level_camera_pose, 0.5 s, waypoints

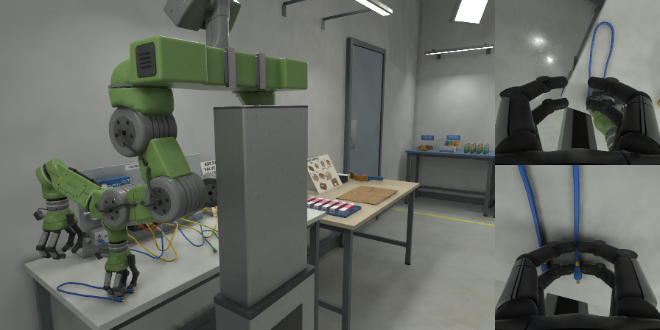R -420 579 1019, 0 100 0, 27 0 96, 0, tips 19 -9 132, 18 7 131, -18 11 130, -18 -12 130. L -565 424 966, 0 100 0, 30 0 95, 26, tips 18 21 130, 18 -21 130, -18 -21 130, -18 21 130. Base. Camera 578, 0 16 99, 100 2 0
R395645505500600500527500596000t500500500i500500500m500500500r500500500 L359606491500600500530500595026t500500500i500500500m500500500r500500500 B500500500

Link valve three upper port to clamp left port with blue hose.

R395636510500600500520500598000t500522480i500468470m500472476r500530476 L362609492500600500530500595026
